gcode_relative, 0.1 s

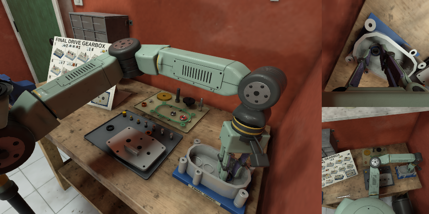R 712 -217 60, 1 -1 -100, -89 45 -1, 25. Base. Camera 410 -372 432, 40 74 -54, 89 -46 4

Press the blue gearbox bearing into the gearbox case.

G91 G1 X0.0 Y0.0 Z0.0 A0.0 B0.0 C0.0 S24.9
